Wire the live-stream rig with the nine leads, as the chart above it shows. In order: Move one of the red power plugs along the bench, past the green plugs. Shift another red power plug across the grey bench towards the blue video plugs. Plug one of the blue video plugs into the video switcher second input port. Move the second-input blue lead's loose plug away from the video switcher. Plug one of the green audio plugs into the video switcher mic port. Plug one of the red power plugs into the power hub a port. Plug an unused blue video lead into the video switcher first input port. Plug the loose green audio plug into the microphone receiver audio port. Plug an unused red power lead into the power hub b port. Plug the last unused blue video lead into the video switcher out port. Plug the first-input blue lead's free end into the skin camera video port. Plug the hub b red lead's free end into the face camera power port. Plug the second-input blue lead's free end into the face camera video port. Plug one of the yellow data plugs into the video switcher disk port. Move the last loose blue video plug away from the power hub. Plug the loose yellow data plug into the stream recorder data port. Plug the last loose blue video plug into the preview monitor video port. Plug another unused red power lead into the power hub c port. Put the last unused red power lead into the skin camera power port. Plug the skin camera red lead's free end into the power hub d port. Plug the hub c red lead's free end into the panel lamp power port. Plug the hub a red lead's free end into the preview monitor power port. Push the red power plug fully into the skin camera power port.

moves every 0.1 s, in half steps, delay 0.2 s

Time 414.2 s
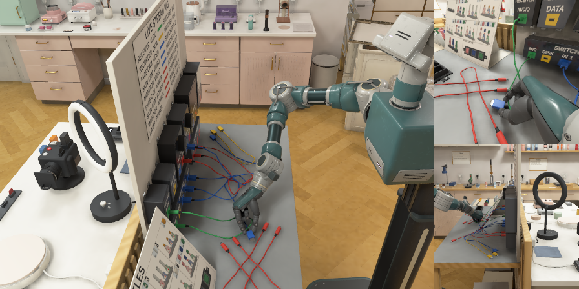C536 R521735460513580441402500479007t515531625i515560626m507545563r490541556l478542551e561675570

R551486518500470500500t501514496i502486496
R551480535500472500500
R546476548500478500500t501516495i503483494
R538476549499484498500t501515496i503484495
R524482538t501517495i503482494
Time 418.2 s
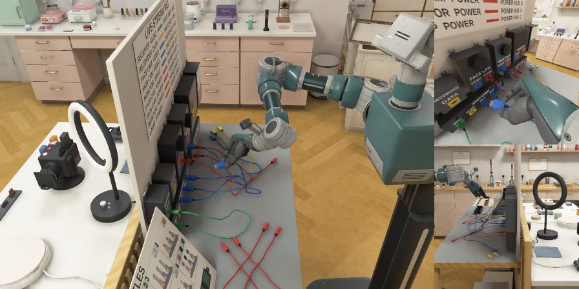C536 R503685485443580482471500596007t514531625i515560627m507545563r490543556l478542551e544639548

R472524505499538498500t501515496i502484495e491478443
R467532505500536500500t501514496i502486495e491488441
R457542505500528500500e487514453
R443544504500516500500t501515496i502484495e485530465
R444534506500508500500t502517495i502482494
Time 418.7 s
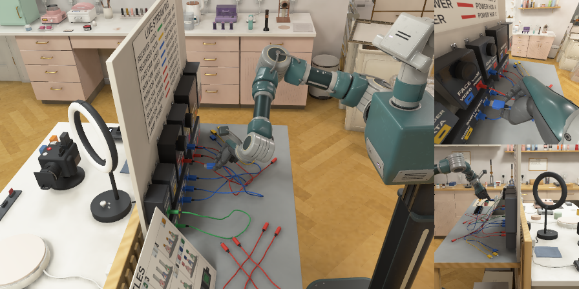C536 R495690488440580505508500600007t514531625i516560627m507545563r490543556l478542551e543624532

R454518504t502520494i503480493
R474506500t503522493i504478492
Rt502515496i503485495
Rt502514496i502486495
R504498498
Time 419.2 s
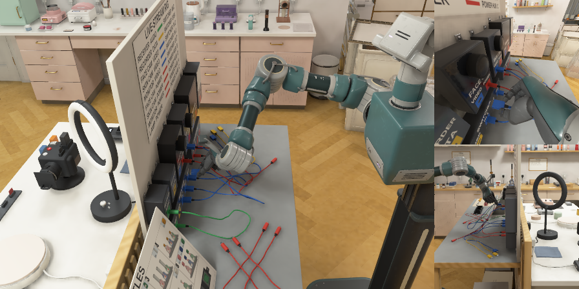C536 R482697490440580510516500599006t514531625i516560627m507545563r490543556l478542551e541630526

hold
hold
R487498499503502501500
R472498501503506501500
R470500502
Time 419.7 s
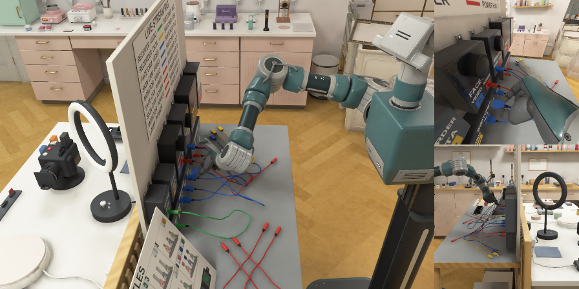C536 R482697490440580510516500599007t515531625i516560627m507545563r490543556l478542551e541630526

R477498501
R486498502
R491498499
R494500500
R496500500
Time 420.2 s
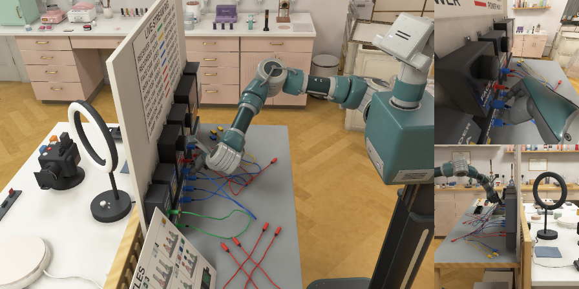C536 R475697491440579512519499598007t515531625i516560627m507545563r490543556l478542551e540631523

R496500500t502515496i502484495
Rt503517495i503482494
Rt503519494i503480493
Rt504521493i504478491
R500498500501502502500t503517495i503482494
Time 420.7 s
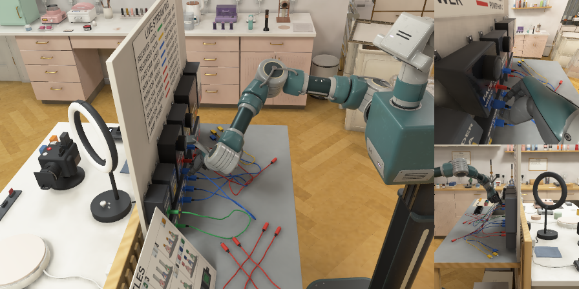C536 R474697491440579512518499598006t514531625i516561627m507545563r490543556l478542551e540632523

R501498497501512502500t501505499i501494499
R500500496500524500500t500499500i499501500
R502500495500530500500i499500500
R502498495500530500500t501500500
R504498494500530500500
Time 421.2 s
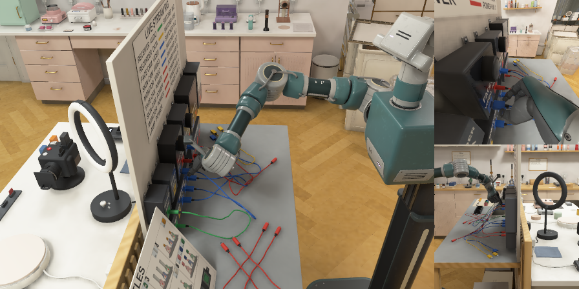C536 R474697491441579517527499596008t513531625i517562627m507545563r490543556l478542551e539633520

R505498496502530499500
R505498496503530501500t502502500i500498499
R502500495501528502500t502503500
R503500497500518500500i499497499e502524473
hold
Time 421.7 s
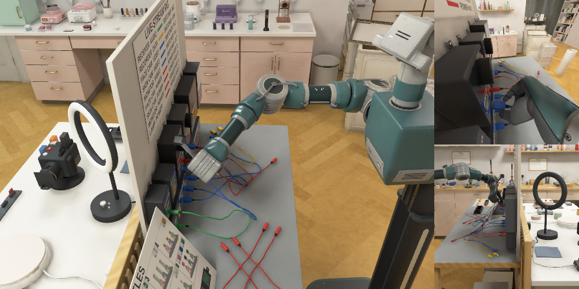C536 R474697490449579534554498584009t514529625i516562627m507545563r490543556l478542551e539639510

hold
Rt500503499
Rt500504499i501496499
hold
hold
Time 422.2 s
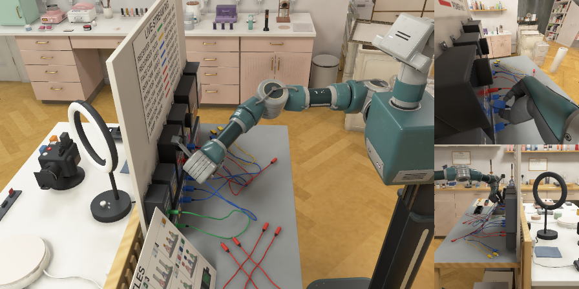C536 R474697491451579537559498581009t515530625i515562627m507545563r490543556l478542551e539641507

hold
R507498497t501506498i501493498m500499508r500498507l501498506
R512498497501498502500t501510497i501489497m499499511r500497509l501497508e499504509
R514498498500488500500t502514496i502486495m499499506r500499505l501499504e499492524
R515498500500478500500t501513497i502486496m500501498r500501498l500501498
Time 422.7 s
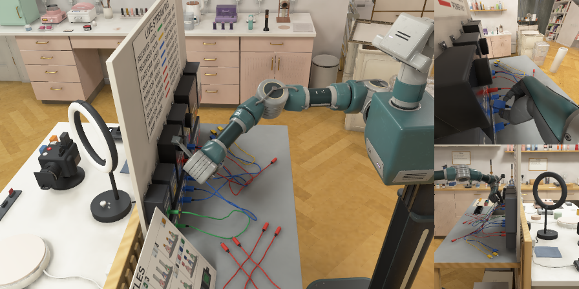C536 R475697490451579537559498581007t515530625i516561626m507544566r490541559l478540554e539641507

R518496501498472501500t501514496i502486495m500500497r500500497l501501497
R520500500498468501500t501513496i502487496m500500497r500500497l501501498
R518498501497468499500t501515496i502485495m500500497r500501497l500501498
R517500499499470498500t502518495i503483494r500501497
R514498498500474500500t502520494i503481493m500500497l500500498
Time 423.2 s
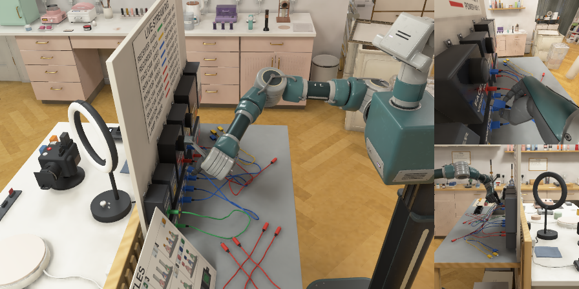C536 R478697490444579526541499591007t515530625i515560626m506544568r490541560l479540555e539636517

R513500499500480500500t501513496i502488496m500500497r500501498l500501498
R506498500500488500500
Rm500501498
Rt501513497i502487496
hold
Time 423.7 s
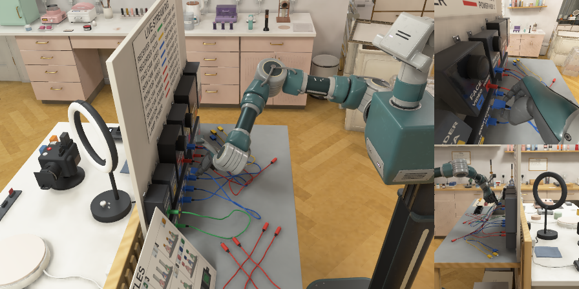C536 R481697490441580513521500598007t515531625i515561626m506544563r490543556l478542551e540632525

R501498497499500498500
R495498498500500489500
R487496499500500480500
R484496498503498475500
R482496499503498475500
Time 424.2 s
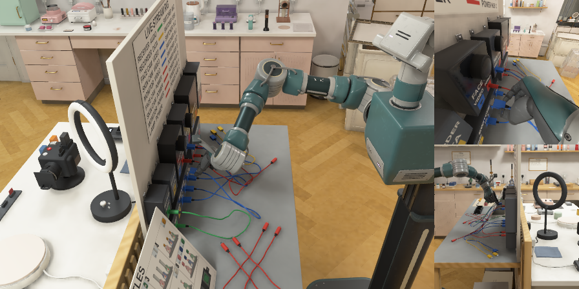C536 R480697490445583513521499598007t515531625i515561626m506545563r490543556l478542551e540632525

R482496499500498485500
R480496500
R485498500
R489498500
R494498500
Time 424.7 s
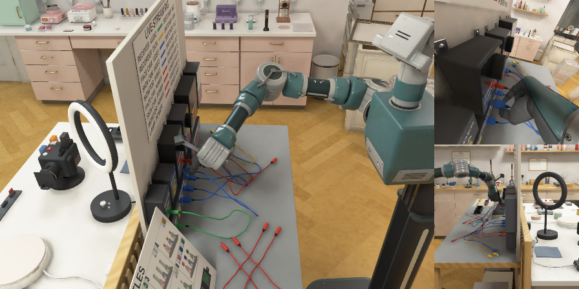C536 R475696490457589513519495598007t515531625i515561626m506545563r490543556l478542551e539634521

R496498500
Rt501514496i502486495
R497500499t502516495i503483494
Rt502518494i503481493
Rt503520493i504479492
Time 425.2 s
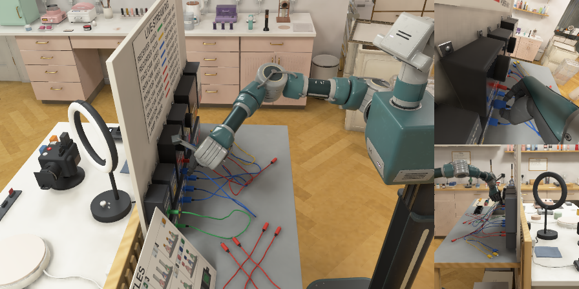C536 R473696491457589513519495598007t513531625i515561626m506545563r490543556l478542551e539634520

Rt504522492i504476490
Rt504523492i504475490
R500500500t505522492i502475490
R501498497t508521493
R500496496t512521493i496477490
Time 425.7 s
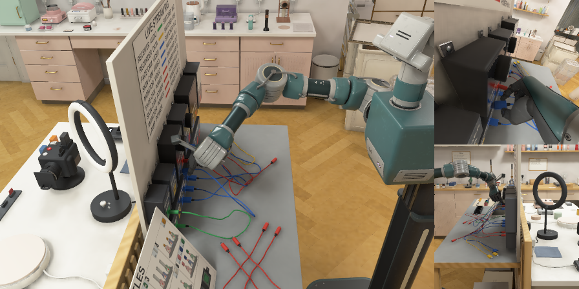C536 R473696491457589513519495598002t509534623i525558626m506545563r490543556l478542551e539634520

Rt512517496i501483494
R502500499t510512497i501488496r500501499
Rt509515496i501486495
Rt506518495i502484495
Rt503519493i503481493
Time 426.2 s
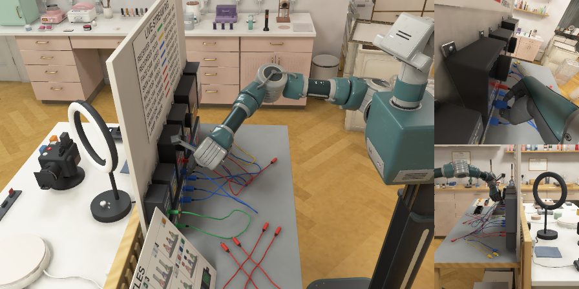C536 R473696490457589513519495598007t515531625i515560626m506545563r490543556l478542551e539634519

Rt501517494i503483494
Rt501518494i504480493
Rt500512497i502486496
Ri502487496
Rt501512497
